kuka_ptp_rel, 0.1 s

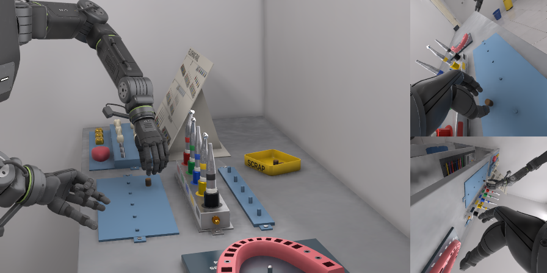R joints 35 88 -74 125 16 9 -27, 422 -241 118, 85 15 -50, -18 98 0, 81, tips 12 -10 103, 20 89 104, 5 90 105, -8 34 55, -18 32 50. L joints 83 81 -122 123 74 -23 -12, 368 253 45, -1 0 -100, -58 82 0, 30, tips 12 -18 105, 17 -61 106, 3 -60 105, -11 -61 103, -24 -63 92. Torso joints 809. Base. Camera 807 -1239 514, -19 95 -25, 98 19 -3

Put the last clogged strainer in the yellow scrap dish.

R: PTP_REL {A1 -0.02, A2 0.01, A3 0.01, A4 0.02, A5 0.05, A6 0.00, A7 -0.06}
L: PTP_REL {A1 -0.88, A2 -0.56, A3 -0.21, A4 -0.80, A5 -0.67, A6 1.02, A7 0.27}
L: GRIP(23.6)
L: SET_thumb({thumb_x 0.9, thumb_y -5.7, thumb_z -1.0})
L: SET_index({index_x 0.0, index_y 3.0, index_z -1.0})
L: SET_middle({middle_x 0.0, middle_y 1.7, middle_z -1.0})
